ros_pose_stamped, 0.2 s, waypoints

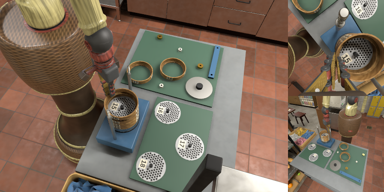R 268 -329 196, 0 0 -100, 52 -85 0, 2. Base. Camera 329 -854 959, 7 54 -84, 99 -14 0
pose: {position: {x: 0.2682, y: -0.3293, z: 0.1958}, orientation: {x: 0.963, y: 0.270, z: 0.002, w: 0.000}}
gripper: {position: 0.0018}
base: {forward: 0.0000, left: 0.0000, turn_left: 0.000}

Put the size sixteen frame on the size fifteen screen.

pose: {position: {x: 0.2682, y: -0.3293, z: 0.1878}, orientation: {x: 0.964, y: 0.267, z: 0.003, w: 0.003}}
gripper: {position: 0.0218}
base: {forward: 0.0002, left: 0.0001, turn_left: 0.000}
